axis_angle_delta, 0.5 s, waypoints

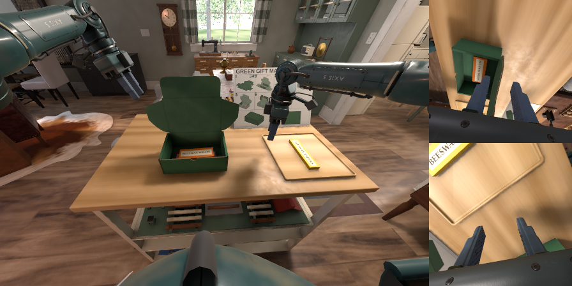R 538 -246 970, 0 0 -100, -93 38 0, 51. L 617 228 1101, -1 -34 -94, 100 0 -1, 34. Base. Camera 114 -6 1283, 77 -5 -64, -6 -100 0

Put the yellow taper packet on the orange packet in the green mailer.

right position: 1.2 -10.8 -2.2; rotation: -0.01 0.00 -1.00 45.6; gripper: 5.1
left position: 0.0 0.0 0.0
